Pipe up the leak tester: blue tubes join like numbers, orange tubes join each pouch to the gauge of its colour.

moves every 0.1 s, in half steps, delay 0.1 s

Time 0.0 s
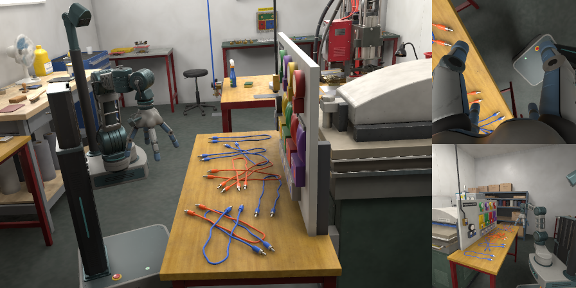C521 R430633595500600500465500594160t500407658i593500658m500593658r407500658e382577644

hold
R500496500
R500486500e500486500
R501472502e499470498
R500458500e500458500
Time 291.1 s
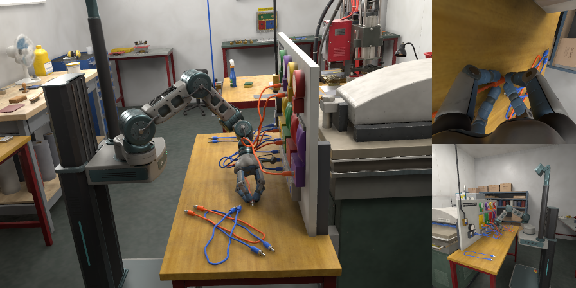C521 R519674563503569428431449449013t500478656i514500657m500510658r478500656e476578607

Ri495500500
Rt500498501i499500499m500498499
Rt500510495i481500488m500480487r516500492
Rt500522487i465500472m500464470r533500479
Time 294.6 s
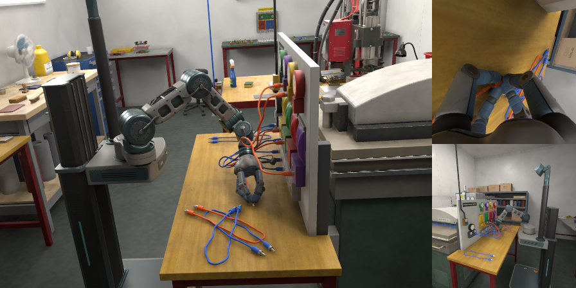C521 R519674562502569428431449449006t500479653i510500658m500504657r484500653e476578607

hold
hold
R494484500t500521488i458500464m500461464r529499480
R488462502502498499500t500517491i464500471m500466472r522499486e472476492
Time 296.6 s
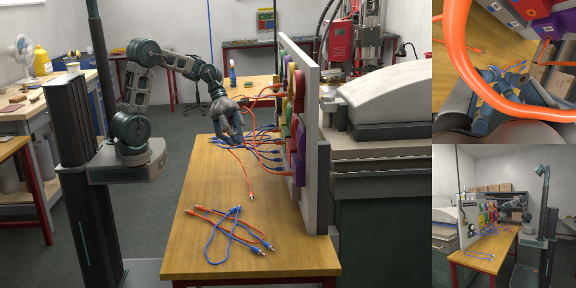C521 R508624578527579446457460419000t500480658i513500662m500496655r484500658e435544593

Rt500506500r507500499
Rt500507499r508500499
R499498503t500508499r509500498
R499500503t500509498r510500498
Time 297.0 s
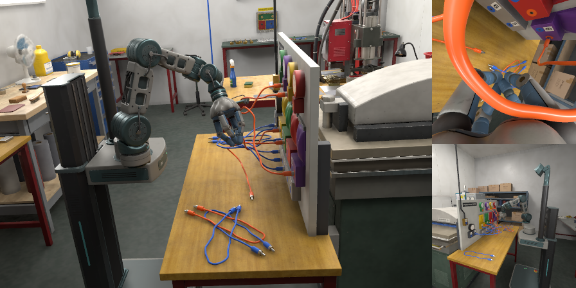C521 R508624578527579446457460419000t500483659i514500663m500498656r485500660e435544593

R501512496497502499500t500509498r512500497
R505528488497508499500t500504498i496500495m500511502r504500497
R507548481496514499500t500491498i511500493m500524501r490500496
R507564475494518500500t500481498i522500490m500532501r482500496
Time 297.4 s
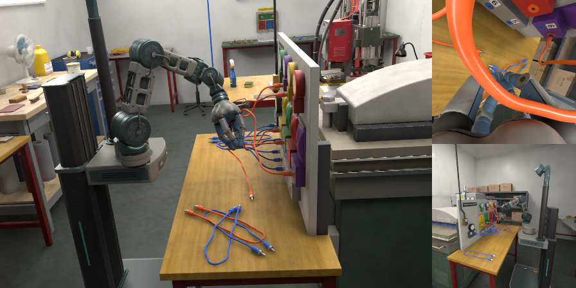C521 R508628577525579443453459422000t500486659i514500662m500503657r485500661e437545594

R508574470494520500500i524500490r483500497
R507576469494520500500i523500494
R504578472496520499500i516500497
R499578477500522500500i503500503
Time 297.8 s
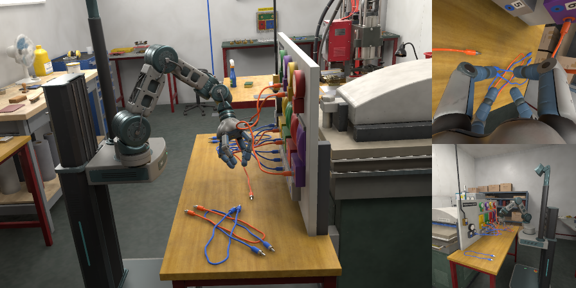C521 R510643570516576437442455432045t500468658i539500652m500531658r469500658e448551599

R497572482503524501500i493500505
R493566490507524502500i490500505
R492550496507520502500i492500503
R492534496504514501500
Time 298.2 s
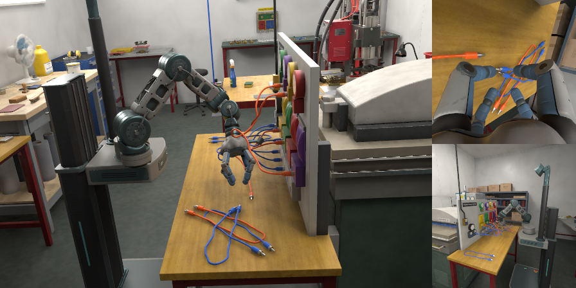C521 R508658567504577437432456442047t500467658i536500656m500533658r468500657e459559601

R496516499502508499500
hold
R500500500502500499500
hold
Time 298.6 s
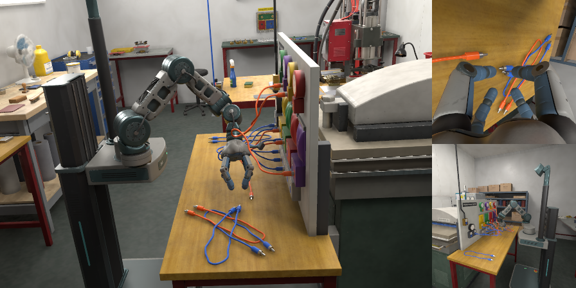C521 R508662567500578438429456445047t500467658i533500657m500533658r468500657e461562601

hold
R512500505503502501500t500505500i496500500m500495500r505500500
R526502509506504500500
R542506514508504500500i496500500
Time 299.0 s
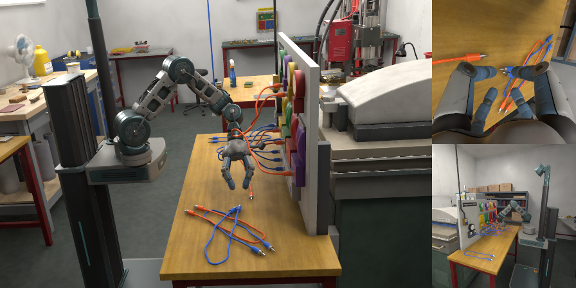C521 R509662567500579439428457445043t500469658i531500657m500531658r469500658e462562601

R547512517511504501500t500504498i496500498m500495498r505500498e529522499
R543524516511504501500t500501500i498500500m500499500r501500500
R533534511508504500500
R518538505
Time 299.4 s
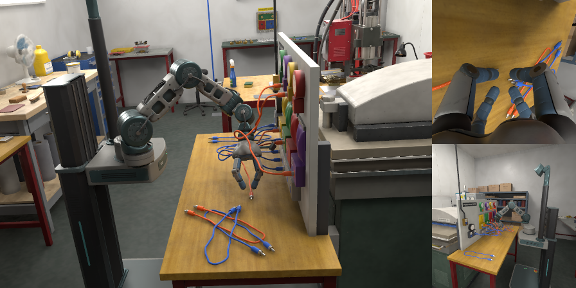C521 R518666571497583445427461444035t500473657i528500656m500527657r474500657e468566601

R507538502
R500530500
R498520501
R500508500500500500500
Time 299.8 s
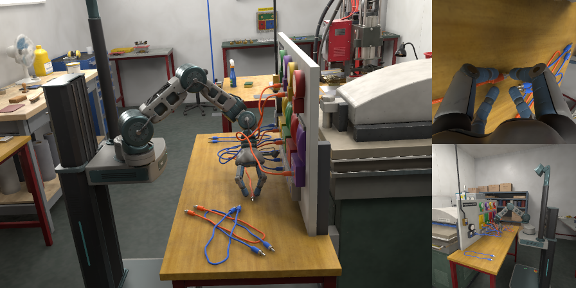C521 R519673571497584446426461444036t500473658i528500657m500528658r473500657e472571601

hold
Rt500499500r499500500
Rt500506500i495500500m500494500r505500500
R497504499t500512500i489500500m500488500r512500500
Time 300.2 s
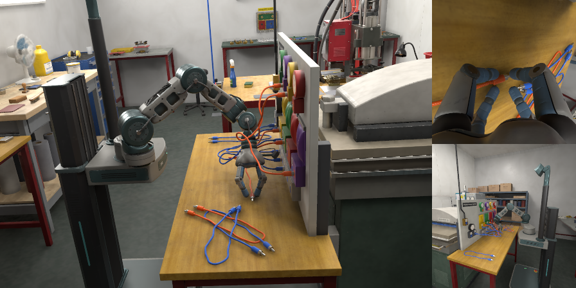C521 R520673571497584446426462444035t500473657i528500657m500528658r473500657e472571601

Ri489500500m500488500
Rt500501500i493500500m500494500r501500500
Rt500498499i495500500m500496500r498500499
Rt500510495i492500496m500490495r513500494
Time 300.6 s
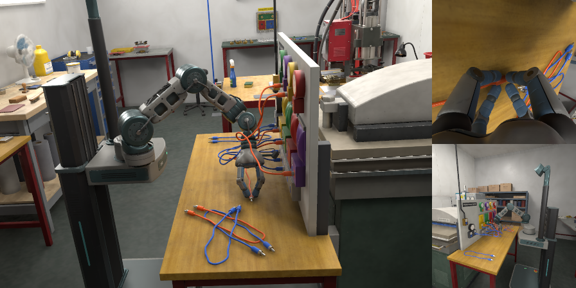C521 R519673571497584446426461444019t500479659i517500657m500517658r478500658e472571601

Rt500523489i475500484m500473483r531500483
Rt500533480i463500469m500461468r545500468
Rt500534476i463500466m500462465r549500460
Rt500532477i465500469m500465468r548500461
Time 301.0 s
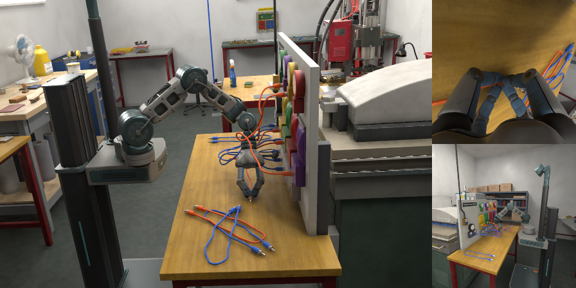C521 R519674571497584446426461444004t500485656i509500653m500507653r480500658e472571601

R500504500t500529480i466500471m500466470r547500462
R500506500t500529480m500467470r545500463
R500508500
Rt500528480i467500472m500468471r544500465
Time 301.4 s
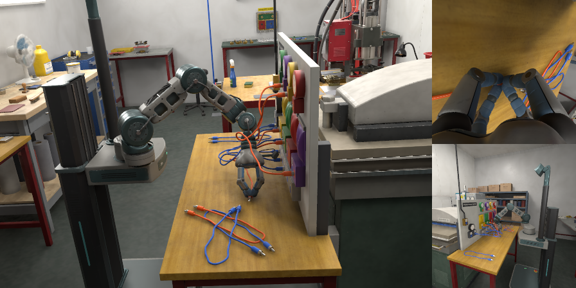C521 R519673571497584446426462445002t500486656i509500653m500507653r482500657e472571601

R498508501
R487506500500502500500
R471504501498506501500
R449502499497510503500
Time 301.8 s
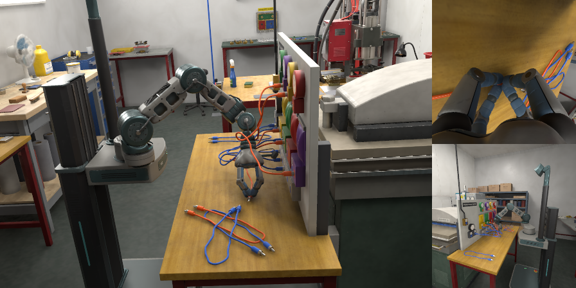C521 R518673571497584445425462445002t500486656i509500653m500507653r482500657e472571601

R437500499497512503500
R432498498497512503500
R433498500494512502500
R435500501494512502500
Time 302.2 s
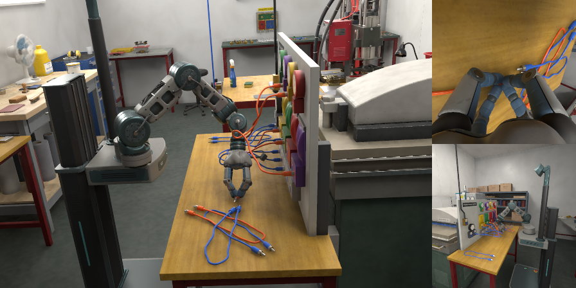C521 R505673571492582444422460453002t500486656i509500653m500507653r482500657e467568602

R435502499494512502500e468498504
R437502499496512501500e473500502
R441504499496512501500
R454506502496510501500m500468472r543499466
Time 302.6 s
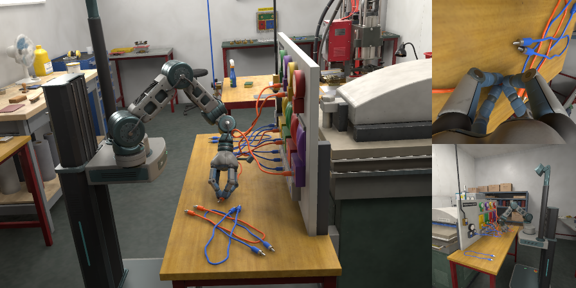C521 R492673571487580442418458461002t500486656i509500653m500507653r482500657e460567603

R466506500t500522486i474500481m500474480r535499477
R479506498499504503500t500508496i491500494m500491494r513500494
R491506499499502503500t500499500i501500500m500501500r499500500
R496504499t500497500i503500500m500503500r497500500
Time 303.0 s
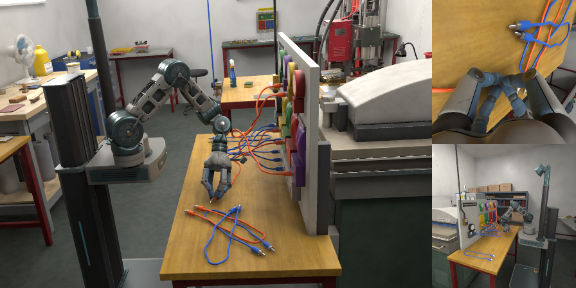C521 R486673571484579441416458466004t500486656i510500653m500508653r480500658e457566603

R497502499497500503500t500494500i504500500m500504500r496500499
R498502501493500504500t500483502i514500502m500516502r488500499
R502500506491498505500t500480502i516500503m500518503r486500499
R504498507489498504500i514500503m500516503r488500500
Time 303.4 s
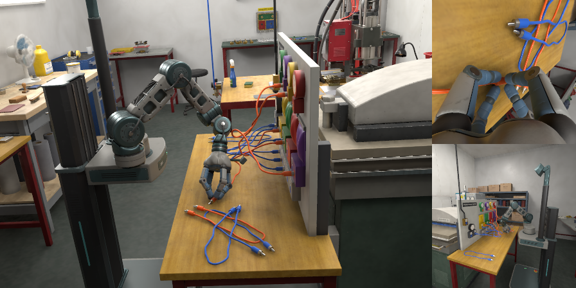C521 R486673571482576437417454468029t500473656i522500655m500521655r473500656e459567605

R505498509487500504500t500493501i509500502m500510502r490500501
R505500509487500504500t500496501r492500501
R505500511489500504500t500499500i497500499m500497499r499500500
R502500508492500502500t500506498i486500495m500486495r511500497
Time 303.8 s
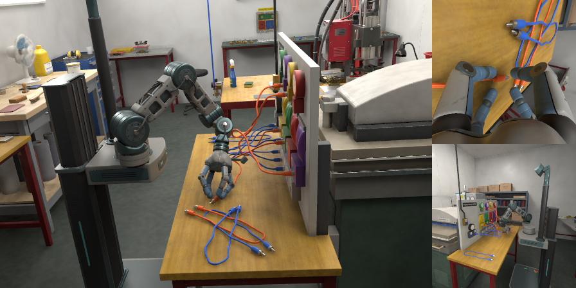C521 R486672573481570431418450471043t500468657i530500657m500530657r467500656e462569609

Rt500514495i475500489m500475489r523500492
Rt500520491i470500483m500470483r531500485
Rt500495503i513500504m500513504r493500504
hold
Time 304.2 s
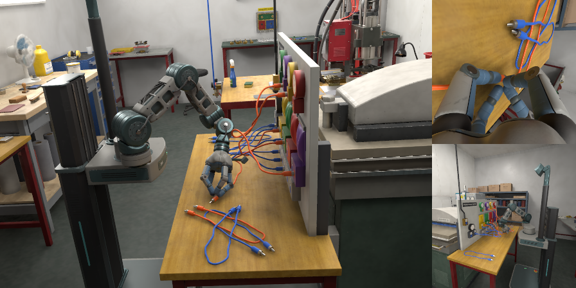C521 R486672573480568430419449473008t500483650i510500649m500510649r488500648e463571612

Rr481500509
R499500498
hold
R499502498
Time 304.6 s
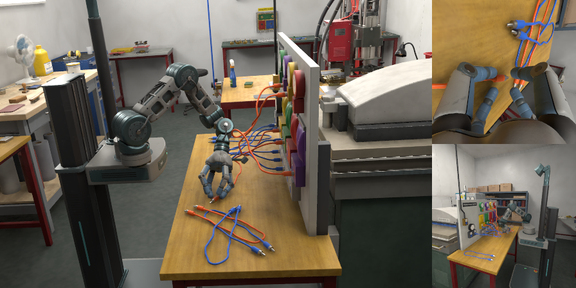C521 R486672573480568430419449473043t500469657i531500657m500531657r469500657e463571612

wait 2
R501502497500508500500r499500500
R502502493500516500500
R502502493501522502500
R501502491501524502500r498500500
